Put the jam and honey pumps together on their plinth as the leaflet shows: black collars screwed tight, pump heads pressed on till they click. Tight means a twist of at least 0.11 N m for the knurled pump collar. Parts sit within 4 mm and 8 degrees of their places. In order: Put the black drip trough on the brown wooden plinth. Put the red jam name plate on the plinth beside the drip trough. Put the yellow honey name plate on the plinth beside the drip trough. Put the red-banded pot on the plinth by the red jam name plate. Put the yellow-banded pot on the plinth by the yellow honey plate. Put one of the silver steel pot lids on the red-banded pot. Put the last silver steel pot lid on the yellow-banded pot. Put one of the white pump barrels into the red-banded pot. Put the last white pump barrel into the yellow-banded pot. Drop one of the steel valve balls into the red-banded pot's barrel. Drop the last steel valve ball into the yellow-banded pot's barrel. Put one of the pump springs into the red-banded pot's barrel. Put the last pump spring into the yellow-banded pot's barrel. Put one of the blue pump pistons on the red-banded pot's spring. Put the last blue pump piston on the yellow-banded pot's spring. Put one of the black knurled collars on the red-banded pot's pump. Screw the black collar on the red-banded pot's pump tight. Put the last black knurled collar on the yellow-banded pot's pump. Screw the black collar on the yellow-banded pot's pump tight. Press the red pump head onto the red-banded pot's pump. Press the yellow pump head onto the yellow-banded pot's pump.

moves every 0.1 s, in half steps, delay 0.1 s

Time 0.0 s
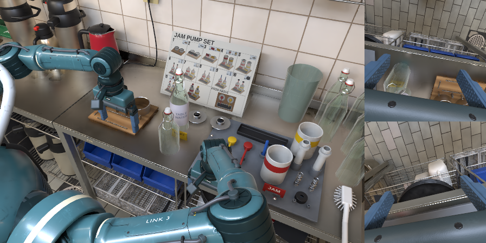C543 R516685367500600500412500547110e518594301 L448643406500600500412500547110e376597426

hold
R500494500 L500494500
R500480500e500482500 L500480500e500482500
R500464500e500464500 L500462500e500464500
R500452500e500454500 L500452500e500452500
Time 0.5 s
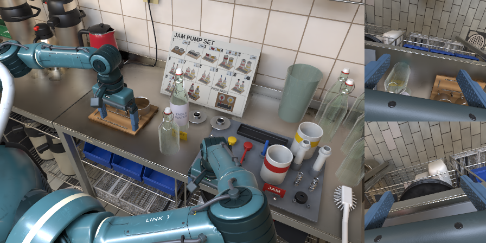C543 R516680367500600500412500547110e518590301 L448638406500600500412500547110e376593426

R500452500e500454500 L500452500e500454500
R500456500e500454500 L500458500e500456500
R500470500e501464504 L500472500e500466502
L500488500
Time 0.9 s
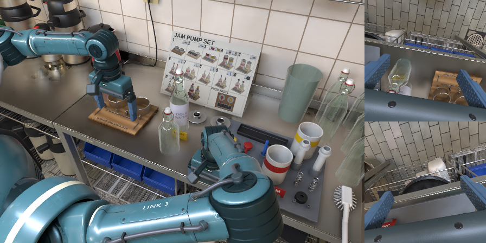C543 R516671367500600500412500547110e518581301 L448630406500600500412500547110e376584426

hold
hold
hold
hold
hold
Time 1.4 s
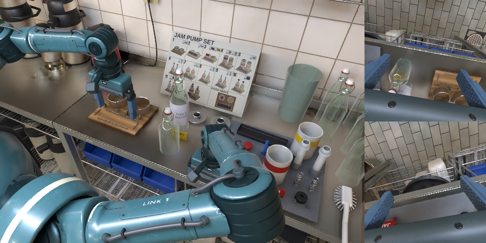C543 R516671367500600500412500547110e518581301 L448629406500600500412500547110e376584426

L503500503500502498500
L510502511502504492500
L518504519503508486500
L526506529505514481500
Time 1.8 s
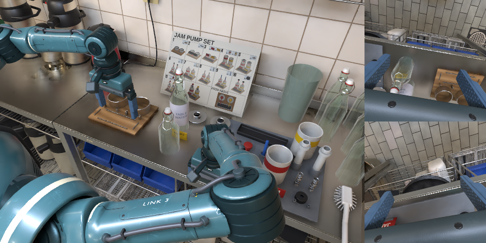C543 R516671367500600500412500547110e518581301 L450630408505600501414504550110e375585426

L533506539506520475500
L541504550510524469500
L545500559517528463500
L548494570525532459500
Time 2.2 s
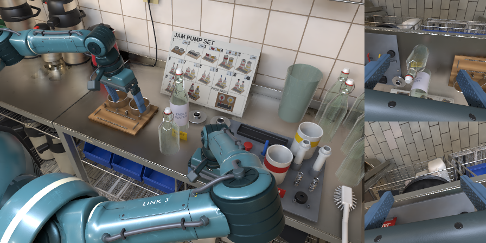C543 R516671367500600500412500547110e518581301 L458631418527596506426517565110e371589430

L548488580532536456500
L546480590540540456500
L540472595550542457500
L533462597563544456500
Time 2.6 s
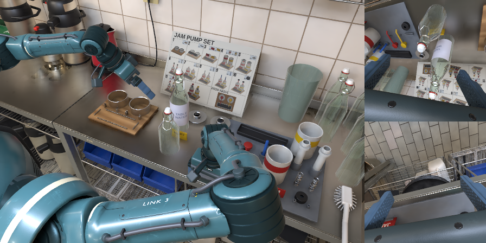C543 R516671367500600500412500547110e518581301 L467627436558580518453514587110e362596433

L523454597574544459500
L509448595583544463500
L497444586593542468500e438540509
L481442574601540474500e435546506
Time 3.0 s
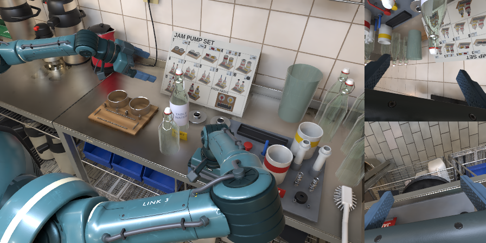C543 R516671367500600500412500547110e518581301 L470617456584545532482468593110e350602436

Re500500500 L469444558608536480500e435542502
Re500500498 L459448541614532483500e435538498
L451458521618530488500e435540494
L444470502619526493500
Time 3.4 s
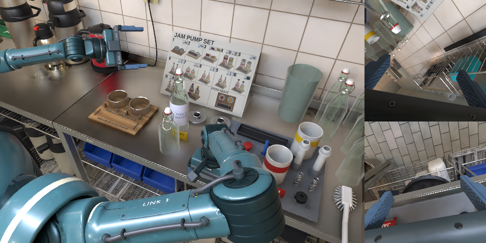C543 R516671367500600500412500547110e518581301 L462606464595507530493410543110e336610436

L439484489619524495500
L436502478616522498500
L433518471611520501500
L430534468606518504500e439522479
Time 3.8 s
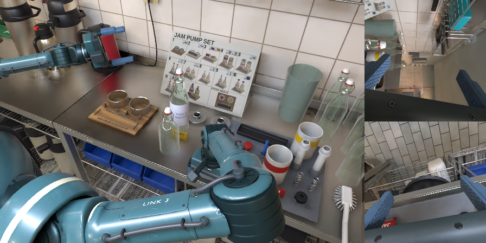C543 R516671367500600500412500547110e518581301 L449606460599488510492408463110e323617432

L428546467599518506500e442514477
L427556469591518506500e444512476
L429564472581518508500
L432564477570516507500
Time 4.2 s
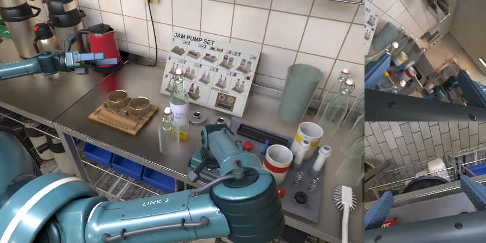C543 R516671367500600500412500547110e518581301 L433617454599493490487450414110e311620427

L435562480562516507500
L440558483554516507500
L448552485544514507500
L456542487535512507500
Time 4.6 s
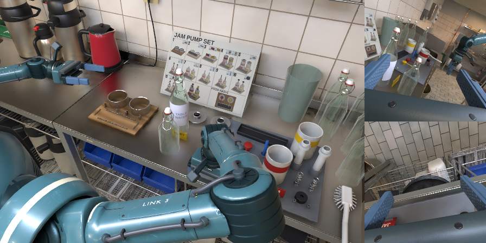C543 R516671367500600500412500547110e518581301 L420630450597504478479487403110e303621423

L466532489525510506500
L477522494517506504500
L488514497510504502500
hold
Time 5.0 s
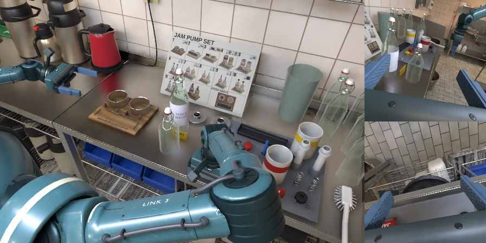C543 R516671367500600500412500547110e518581301 L415635448596510474474500403110e300621421

hold
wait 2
R502500500
R508498502502498499500
R517496504505496495500
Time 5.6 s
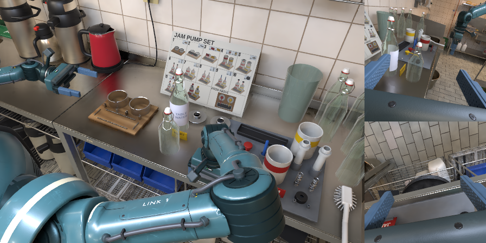C543 R517671367500600500412500547110e518581301 L415635448596511474474500404110e300621421

R527492507509496490500e496490493
R539488510510494486500e496488493
R548484514512490484500e495490486
R560480515515486481500e497494481
